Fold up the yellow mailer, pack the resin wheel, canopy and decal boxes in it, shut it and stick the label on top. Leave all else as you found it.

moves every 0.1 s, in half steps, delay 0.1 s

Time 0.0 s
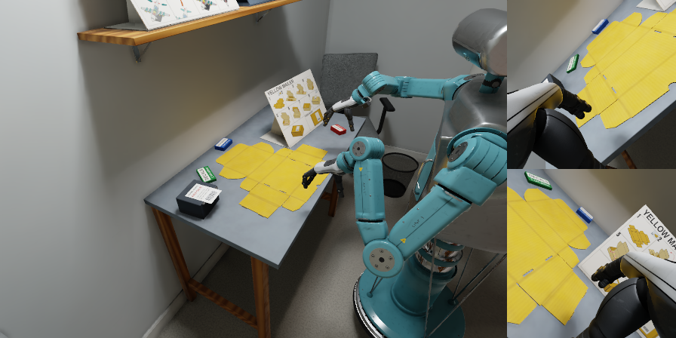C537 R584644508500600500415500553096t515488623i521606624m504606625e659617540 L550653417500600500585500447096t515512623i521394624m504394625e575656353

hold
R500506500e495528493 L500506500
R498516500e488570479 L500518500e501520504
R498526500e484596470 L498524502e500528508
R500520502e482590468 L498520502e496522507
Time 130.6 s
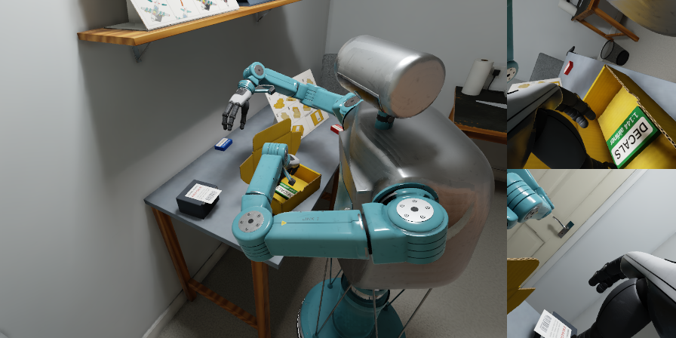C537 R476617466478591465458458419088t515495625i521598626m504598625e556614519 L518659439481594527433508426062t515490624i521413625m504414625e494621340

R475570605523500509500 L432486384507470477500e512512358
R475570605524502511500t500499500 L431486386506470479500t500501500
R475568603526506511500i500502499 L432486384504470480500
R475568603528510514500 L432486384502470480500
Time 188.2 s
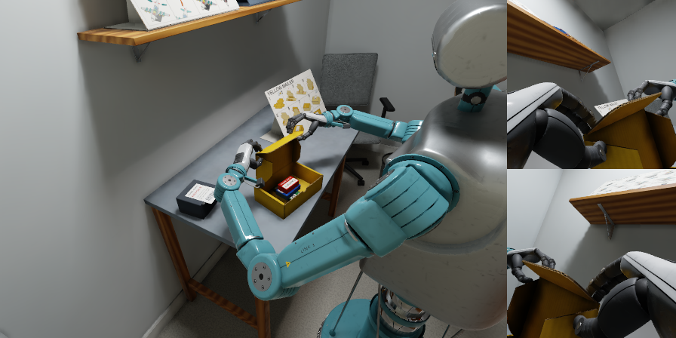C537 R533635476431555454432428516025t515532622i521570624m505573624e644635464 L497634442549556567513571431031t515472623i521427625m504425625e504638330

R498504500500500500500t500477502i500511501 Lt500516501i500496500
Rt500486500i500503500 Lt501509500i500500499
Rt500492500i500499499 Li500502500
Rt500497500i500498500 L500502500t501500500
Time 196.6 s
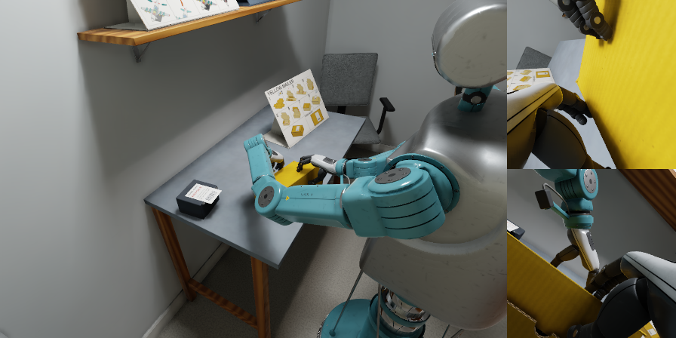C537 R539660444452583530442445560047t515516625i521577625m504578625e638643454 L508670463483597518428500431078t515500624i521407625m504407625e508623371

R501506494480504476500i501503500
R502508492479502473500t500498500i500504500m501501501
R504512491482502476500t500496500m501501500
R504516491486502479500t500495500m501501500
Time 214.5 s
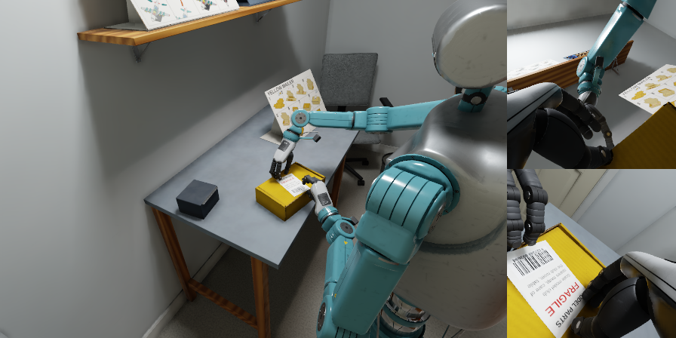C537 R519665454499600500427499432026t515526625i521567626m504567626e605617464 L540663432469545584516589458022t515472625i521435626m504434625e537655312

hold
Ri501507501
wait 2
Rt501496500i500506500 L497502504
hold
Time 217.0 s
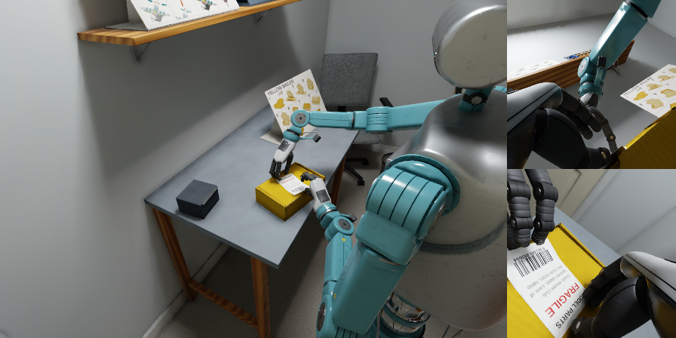C537 R519665454499600501427500432028t515525625i521569625m504568625e605617464 L539661433469545584516589458023t515472624i521435626m504434625e537655312

Rt501500500 L498500502505498503500
L498498502511498504500
Ri500498500 L498498502515500505500
Ri500497500 L497496504515502505500
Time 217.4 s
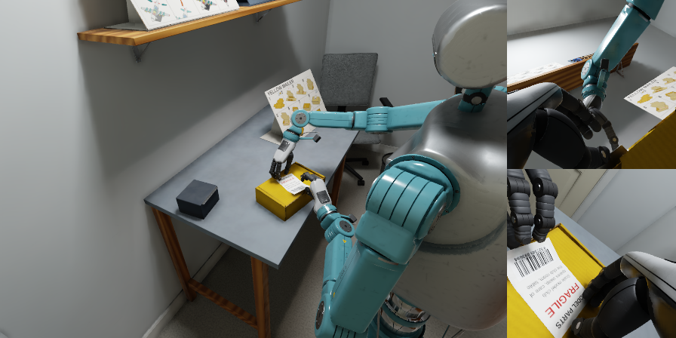C537 R519665454499600500427499432028t515525625i521569626m504568625e605617464 L538660432468540586514592463022t515471624i521435626m504434625e536655313

Rt501501500 L497496504515500507500
L497498504515500507500
L497498504515500505500t499502501
Rt501502500i501497499 L497498505515500505500
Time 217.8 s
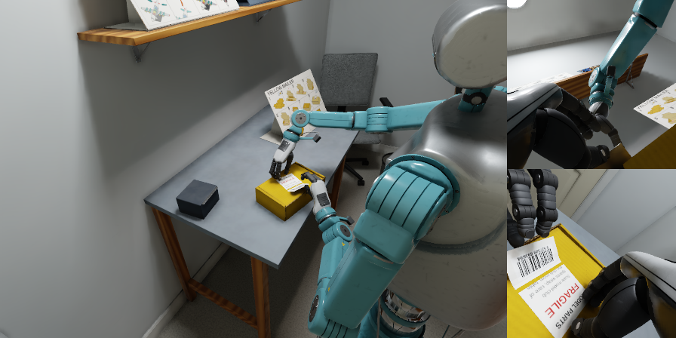C537 R519665454499600500427499432028t515525625i521568626m504568625e605617464 L538659433466529590510596473020t516470624i521435626m504434625e533654315

L497498505515500505500t499503501
Ri500497499 L497498505513500505500
Rt501501500 L495496505507500504500t500501500
L494496507
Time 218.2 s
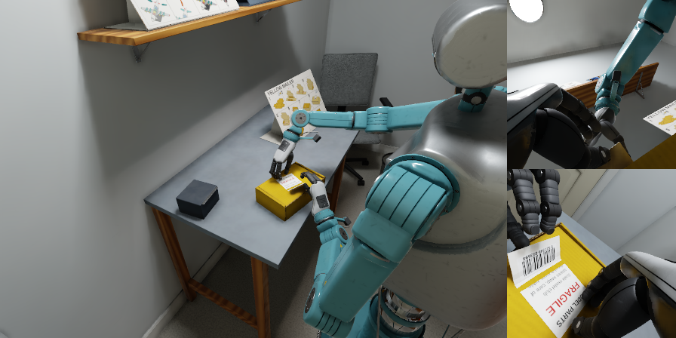C537 R519665454499600501427500432025t515527624i521566625m504568625e605617464 L538658434465518592506598483023t515472625i521435626m504434625e532654319

L496498507
Rm500499500
Ri500501500
Ri500501501
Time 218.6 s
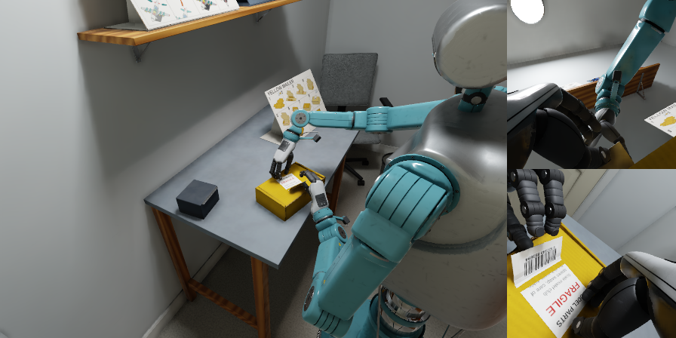C537 R519665454499600501427500432025t515527624i521565625m504567625e605617464 L537657435465518592506598483023t515473625i521435626m504434625e531654320

Rt501500500
Ri500502501m500500501 L493504503495500497500
L489506504489500496500t500499500
Ri500503501 L487508502485500495500
Ri500504501m500501500 L487508502481500492500t500498500i500501500m500502500
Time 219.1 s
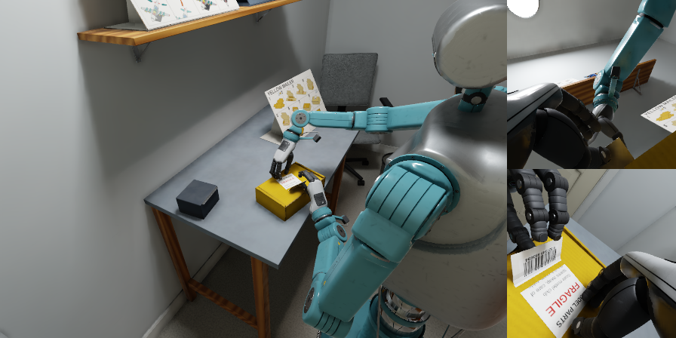C537 R519665454499600500427500432025t515526624i521565625m504567625e605617464 L536658435466523591508597478023t515472625i521435626m504434625e531654319

L487508502479500492500
Ri500505501 L491506502477500491500t500498500i500503500
L491506502477500491500t500496499i500503499
Ri500505501 L492506500479500492500t501492498i500505499m500502500
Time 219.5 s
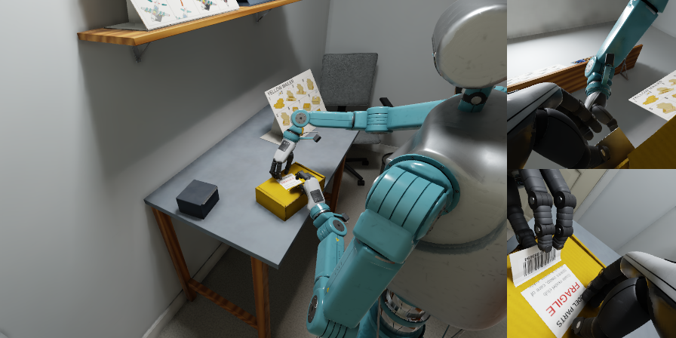C537 R519665454499600500427499432025t515527624i521565625m504567625e605617464 L534660435468540586514592463019t515470625i521437626m504436625e533654315

Ri500506501 Lt500499500i500501500m500501500
Rt501500501 L498502502496500499500i500499500
Ri500506501
Ri500506501 Lt500502500i500499500
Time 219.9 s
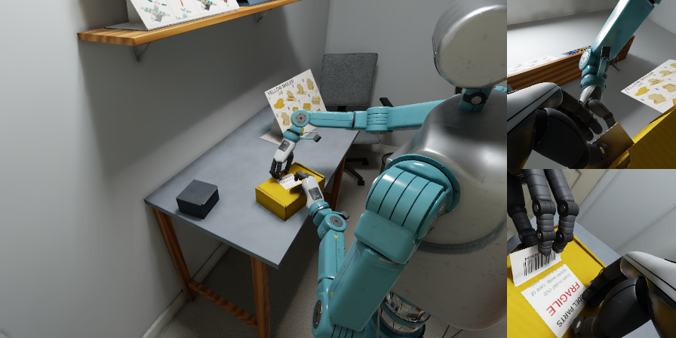C537 R519665455499600500427500432025t515527624i521566625m504568625e605617464 L533661435469547583516588456015t515468624i521438625m504437625e535655314

Lt500498500i500501500m500502500
Rt501498500i500505501 L498502500496500497500t500496499i500501500m500501500
L500504500493500496500t501492498i500503499m500502499
L500506498491500496500t500497500i500503500m500504500
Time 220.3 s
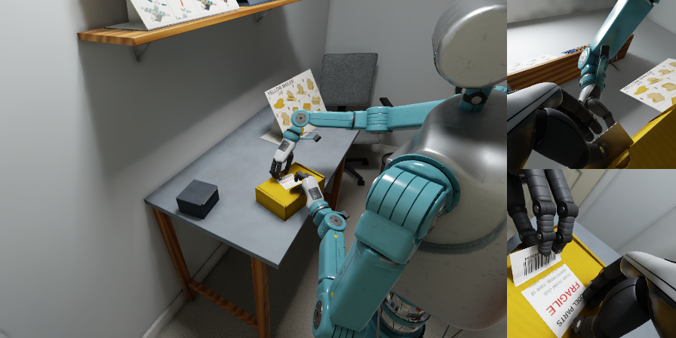C537 R519665455499600501427500432026t515527624i521567625m504568625e605617464 L533661435470549582517587454010t515464624i521439625m504439625e536655313

L500506498490500498500t500498501
L500506498493500496500i500502501m500504501
R502514500 L498506500493500496500t500497500i500503500m500504500e509502496
R506500501t501498501 L498504500t500496500i500504500m500505500
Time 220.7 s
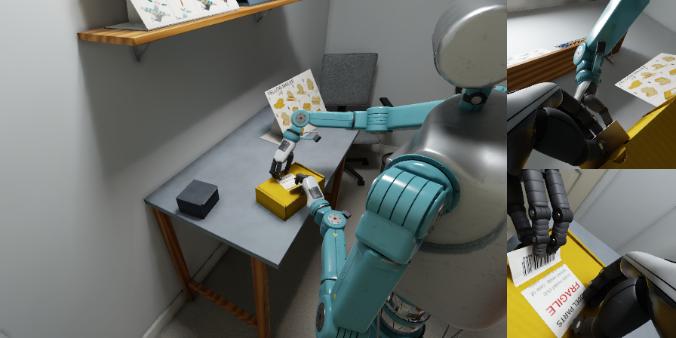C537 R519665455499600500427500432026t515527624i521567625m504568625e605617464 L533663434471555578519584448004t515462624i521442625m504444625e537655312

R511486504t500501501i500501501m500498500e513490515 Lt500495500i500505500m500505500
R532482515t500505499i500496499 Li500504500m500504500
R554484523500502500500t500512497i500490498m500496499 Lt500498499i500501499m500501499
R565496523t500502500i500496500m500498500 Lt500491496i499505497m500502498
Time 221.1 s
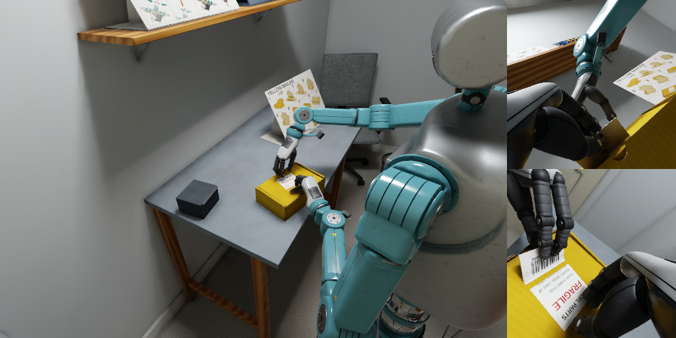C537 R526662457500600501426500432019t516531624i521565625m504565625e612617469 L533663434471556578520583448000t515460625i521445626m504447626e537655312

R564504517t499500500i500501500m501500500 Lt501485494i499508496m500503497
R555510509t500504499i500498499m500498500 Lt502484494i499509497m500505498
R544516505t500499500i500499500m499500500
R526522501t500504499i500496499m500498499 Lt501486495
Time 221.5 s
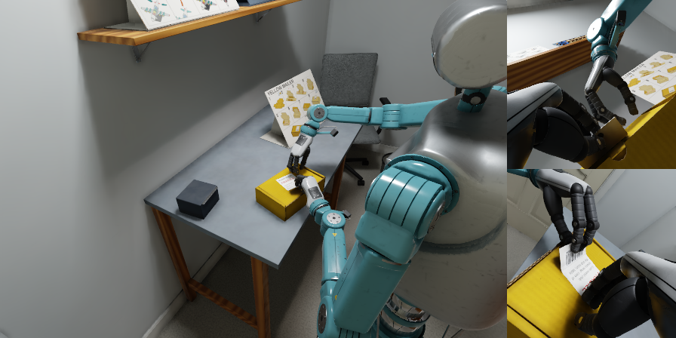C537 R537663460499600501426500433014t515534623i521563624m504564625e622619472 L533663434471556578519583448000t515458624i521446625m504448625e537655312

R511522498t501508498i500493499m500497499
R504516499t500498501i500500501m500499501
R502512498t500500501i500502501m500501501 Li500509496
Rt501506499i500498499m500498500
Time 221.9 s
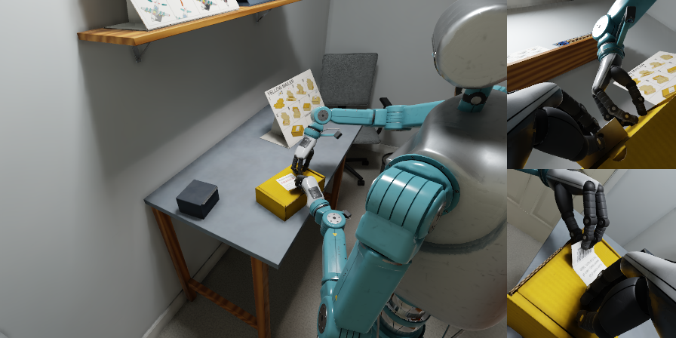C537 R539666460499600501426500433010t515536623i521559625m504561624e626620473 L533663434471556578519583448000t515457624i521446625m504448625e537655312

Rt501508498i500496499
R500512498t501503499i500498500
Rt501500500i500501501 L500498502
Rt500496501i500503501m500501501 L499494504502500500500
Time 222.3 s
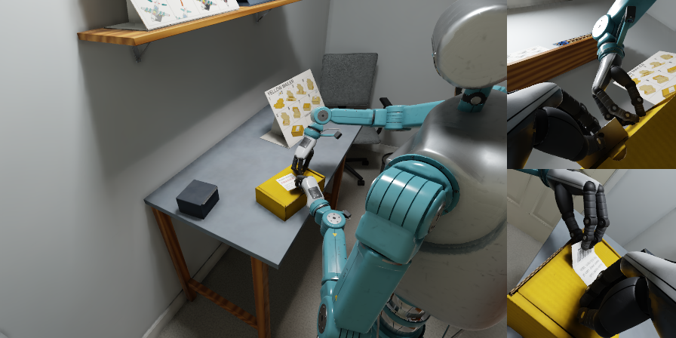C537 R539666460499600501426500432003t515539622i521556624m504559624e625620473 L533663434471556578519583448000t515457624i521446625m504448625e537655312

Rt500496501i500504501m500502501 L497490504504500501500
Rt500495501i500505501 L497490504504500503500
Rm500503501 L497492504504500503500
Rt500495502 L497492504504500501500
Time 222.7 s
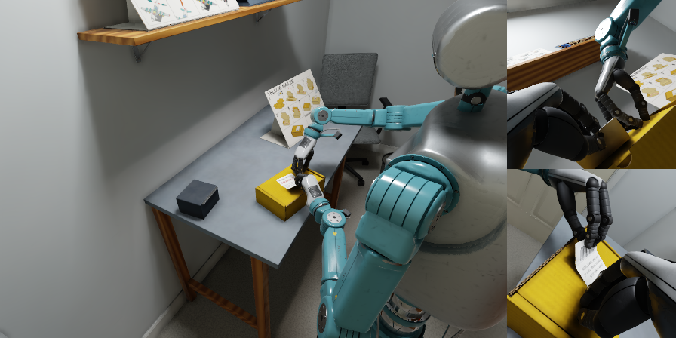C537 R539666460499600500426500433005t515538622i521557624m504559624e625620472 L533661434470553579518585450000t516457624i521446625m504448625e537655313

Rt500495502 L497492504504500501500
L497490504
Ri500503501 L497492504504500501500
L498492502
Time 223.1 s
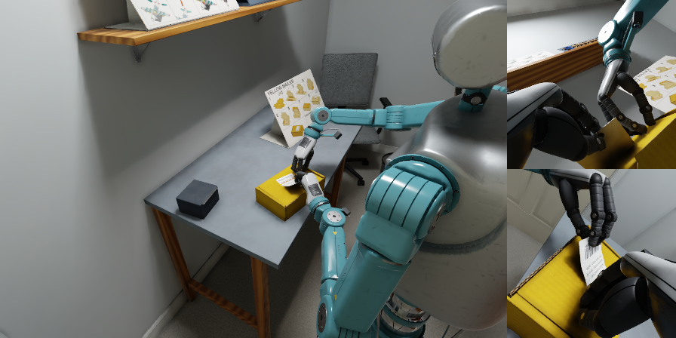C537 R539666459499600500426500433006t515538623i521558624m504560624e625620472 L533659435470551580518586452000t516457624i521446625m504448625e537655313

Rt500494501 L498492500504500503500
L498490500505500503500
Rt500494502m500502501 L498488498
Rt500497501m500501501 L499488496504500501500
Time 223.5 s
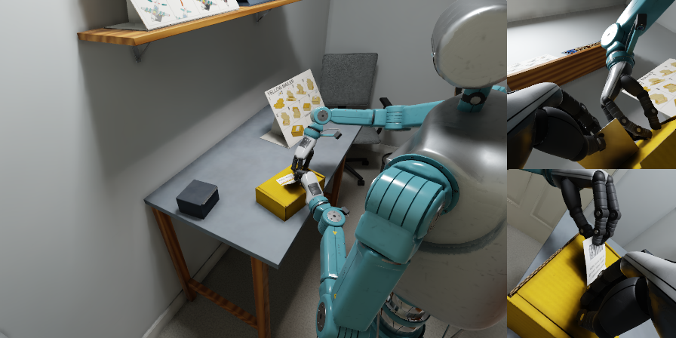C537 R539666459499600500426500432008t515536623i521559624m504560624e625620473 L532657435469548582517588455000t516458624i521446625m504448625e537655313

Rt500499501i500501501 L499488496506500501500
L498488498
Rt500498501 L500494500502500500500t501489496i499507498
Ri500501500 Lt500491497i499505498m501503498
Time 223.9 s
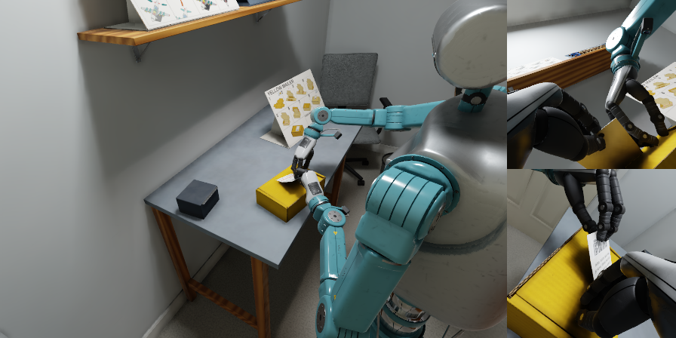C537 R539666459499600500426499432009t515536623i521559625m504561625e625620472 L532654435469546583516589457000t515457624i521446625m504448625e537655313

hold
Rt500497501
R501510504i500502501 L500498502
R503498507t500496501m500501501 L497484505
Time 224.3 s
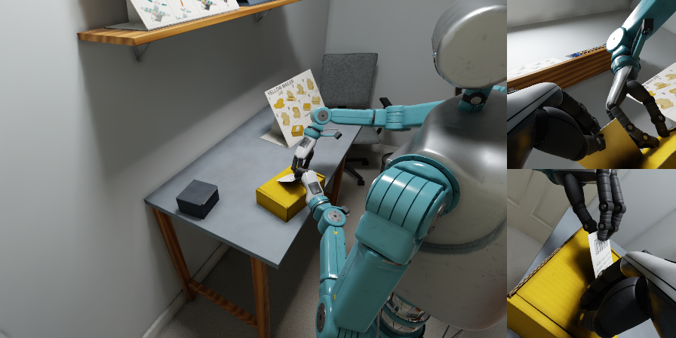C537 R539666459499600500426500432009t516537623i521560625m504561625e625620472 L532654435469545583516589458000t515457624i521446625m505447625e537655313

R504484511t500494501i500504501m500503501 L494468509500498502500t500492497i500505498
R498470518500498500500t500494500i500504500m500503500 L495462513500490502500
R495464525t500497500i500502500m500502500 L500462518500480500500t500493497
R494462529500496500500t500495500i500504500m500504500 L502472521500474500500
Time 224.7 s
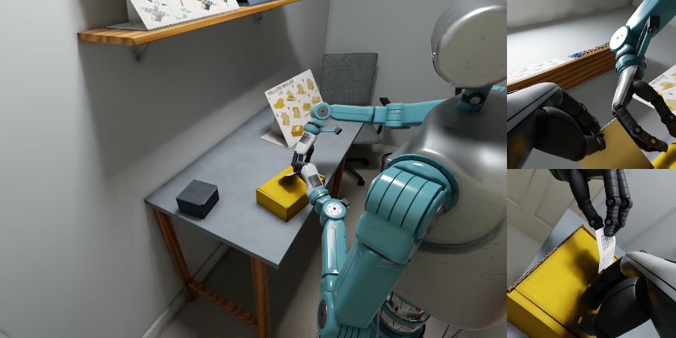C537 R539660463500600500427500432019t515530624i521564625m504564625e625617474 L531647438462545581519589459000t515458624i521446625m505447625e541657317

R496466528 L504480519500474500500
R498478518500498500500 L504490511500482500500
hold
hold
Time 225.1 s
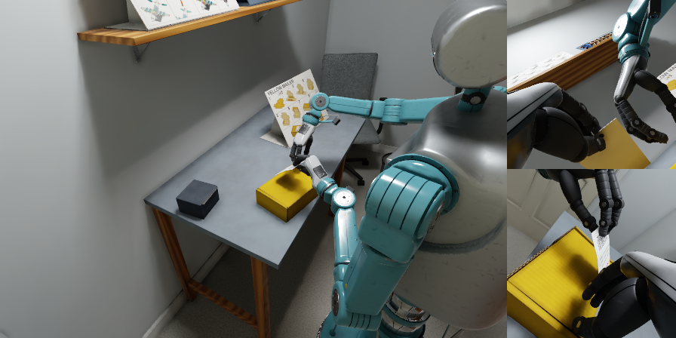C537 R539656467500600500428500430026t515527624i521567626m504567625e623615475 L531644440452545575524589462000t515458624i521446625m505447625e548658323

hold
L491514506
L485526511500498500500
L488530510i499504499
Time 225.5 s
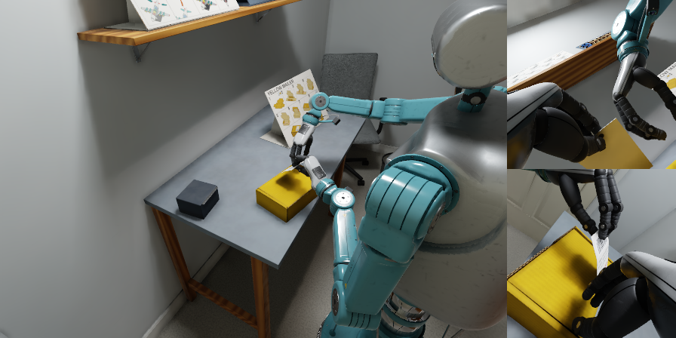C537 R539656467500600500428500430026t515527624i521567626m504567625e623615475 L530646441452545575524589462000t515458624i521446625m505447625e548658323

L495526503
R500500500 L506524493
L513526486
L515528487
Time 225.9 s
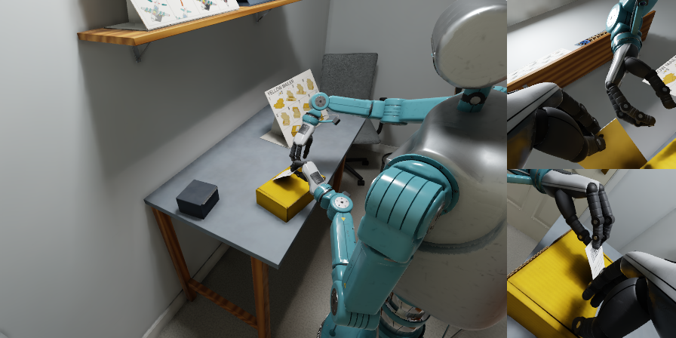C537 R539656467500600500428500430026t515527624i521567626m504567625e623615475 L530652441452545575524589462000t515458624i521446625m505448625e547658323

R496500499 L513530488
R478500489 L511530488
R460500478 L508532489
R451500472 L506530491
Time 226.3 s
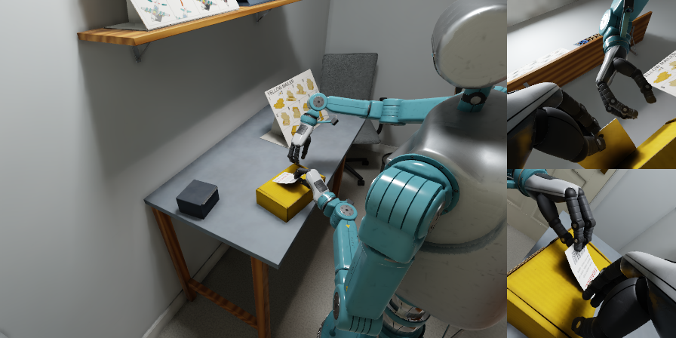C537 R535656465500600500428500430026t515527624i521567626m504567625e621615474 L533658438452545575524589462000t515458624i521446625m505448625e548658321

R453504472 L507528495
R457510471 L505518497
R460516467e463498480
R460520463e465498481
